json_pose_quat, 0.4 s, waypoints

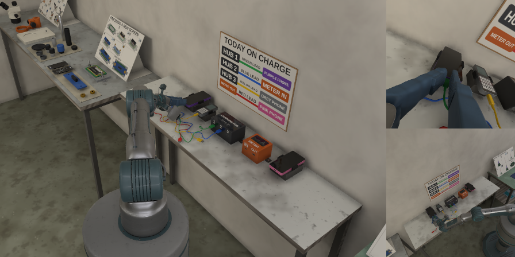R 456 757 908, 91 20 -36, 27 -95 14, 10. Base. Camera -171 -862 2024, 31 74 -59, 92 -38 1
{"arm": {"position": [0.456, 0.757, 0.908], "rotation": [0.020, -0.811, -0.152, -0.564], "gripper": 0.010}, "base": [0.000, 0.000, 0.000]}

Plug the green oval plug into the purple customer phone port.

{"arm": {"position": [0.458, 0.757, 0.907], "rotation": [0.021, -0.810, -0.151, -0.566], "gripper": 0.006}}
